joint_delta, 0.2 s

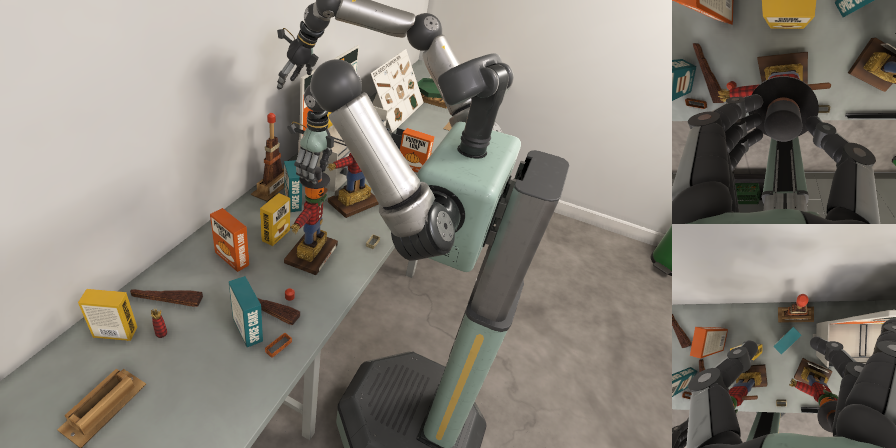R joints 135 22 -122 64 -75 29 -140, 714 -225 483, 42 3 -91, 4 -100 -2, 62, tips 0 -41 145, 23 102 129, 0 39 147, -23 102 129. L joints 141 4 -123 101 -51 46 -89, 477 -12 334, -1 0 -100, -11 -99 0, 51, tips 0 35 145, 23 -32 147, 0 -34 147, -23 -33 146. Torso joints 729. Base. Camera -85 1009 1095, 33 -70 -63, -88 -47 6

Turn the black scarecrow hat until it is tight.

R500499500499500500499501t500500500i500500500m500500500r500500501 L464512543486428481761499t500500500i500500500m500500500r500500499 B500500500
